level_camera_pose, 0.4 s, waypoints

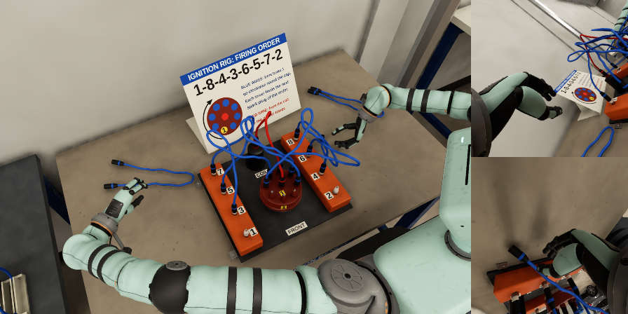R 329 992 751, -90 43 0, 35 73 -59, 23, tips 13 22 104, 20 57 106, 6 57 105. L -274 812 446, 30 66 69, -30 75 -59, 22, tips 13 -22 105, 20 -57 105, 5 -57 105. Base. Camera 1052, -2 83 56, 100 3 0
R582748438410543500535573441023t500500500i500500500m500500500 L431703361530566569470575441022t500500500i500500500m500500500 B500500500

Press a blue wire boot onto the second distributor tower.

R580749437410543500535572440022i500501499m500499500 L431703361531566569471575441022
